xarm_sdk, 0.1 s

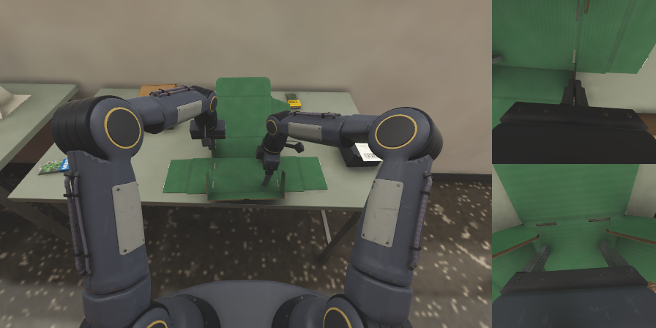R 540 -62 816, 0 17 -98, -100 -3 0, 100. L 605 126 879, 18 1 -98, -2 100 0, 3. Base. Head 0 50. Camera 49 1 1442, 64 0 -77, 0 -100 0
right.set_servo_cartesian([540.5, -62.4, 816.2, -180.0, 10.0, -88.3])
right.set_gripper_position(774)
left.set_servo_cartesian([605.2, 125.9, 878.9, 179.8, 10.1, -179.0])
left.set_gripper_position(25)
base.move(0.0, 0.0, 0.0)
head.move(0.1, 50.0)

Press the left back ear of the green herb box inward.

right.set_servo_cartesian([541.1, -65.0, 804.7, -179.9, 10.0, -89.7])
right.set_gripper_position(772)
left.set_servo_cartesian([570.4, 122.3, 864.4, 180.3, 7.6, -179.9])
left.set_gripper_position(32)
base.move(0.1, 0.0, 0.0)
